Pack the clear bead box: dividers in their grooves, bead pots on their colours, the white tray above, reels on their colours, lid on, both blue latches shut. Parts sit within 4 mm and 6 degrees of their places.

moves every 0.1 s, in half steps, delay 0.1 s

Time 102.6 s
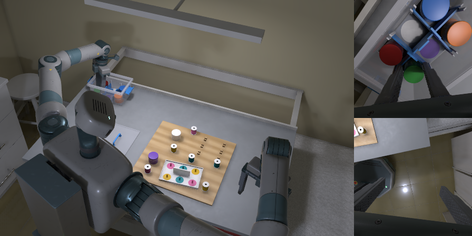C543 R579765435500600500576500435128e555718356 L406844671488599492553499415046e365762608

L498498500
L498486498
L498466498
L498432498
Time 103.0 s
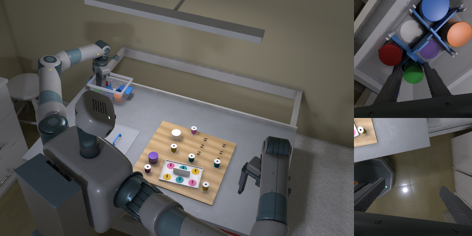C543 R579765436500600500576500435128e555718356 L406844671488599493553500415049e365762608

L500404498
L500392498e502452500
L503398496500500500515e504456501
L516426484
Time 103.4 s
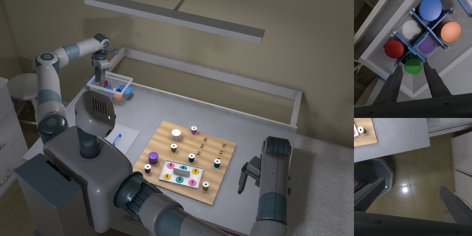C543 R579765435500600500576500435128e555718356 L406832671488599493553500415049e363757607

L537454467500498500500
L566478445500492498500
L591492426500488498500
L607500414501482496500
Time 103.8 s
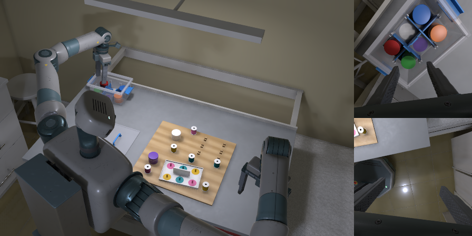C543 R579765436500600500576500435128e555718356 L411822667489599493554500416064e363753607

L614504407501480496500
L616506405503478496500e533498509
L618508406503478496500e541496510
L618508406503476494500e545496510
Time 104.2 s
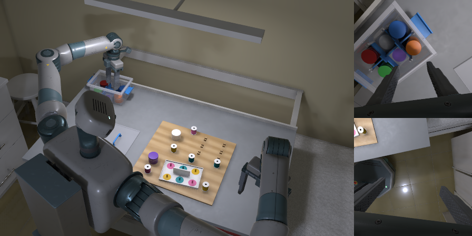C543 R579765435500600500576500435128e555718356 L429823654491599493562501422064e366753608

L618508406503476494500e553498512
L616508405503476494500e561502513
L616510405503476496500e567500512
L616510405503476496500e577498511
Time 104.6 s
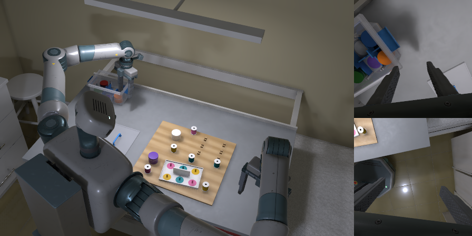C543 R579765435500600500576500435128e555718356 L448824639494600495572501430064e374752610

L616510405503476496500
L618508408503476494500
L616510407503476494500
L616510407503476494500
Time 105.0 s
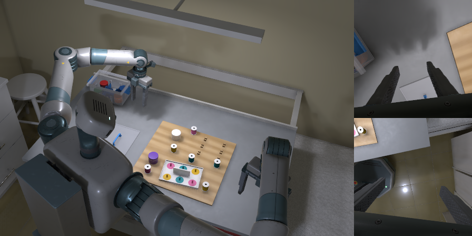C543 R579765435500600500576500435128e555718356 L467826625496600496580501440064e386752611

L616510407503476496500
L616508405503476496500e614500494
L616510405505476497500e619498489
L616510405505478497500e622500483
